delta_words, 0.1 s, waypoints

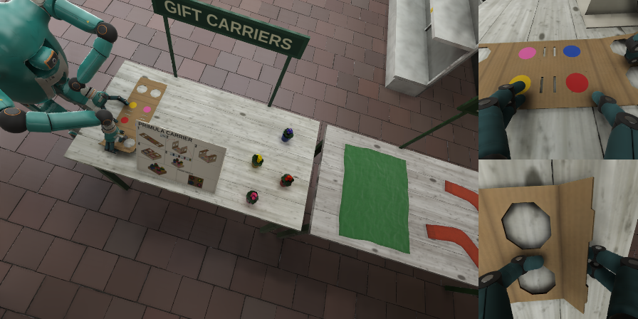R -505 1228 540, -4 99 -16, -27 -16 -95, 39, tips 0 -28 128, 12 28 131, -12 28 131. L -525 1218 748, 73 65 -20, -32 7 -94, 104, tips 0 62 145, 12 -58 147, -12 -60 147. Base. Camera 1240, 11 92 37, 99 -12 0

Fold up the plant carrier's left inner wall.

R left 1 up 1 near 13 tipaway 12 tipright 3 open 1t500499501i500500499m500499499 L right 4 up 22 near 8 tipaway 1 cw 1 tipleft 1 open 3t500502500i500500500 B501500499
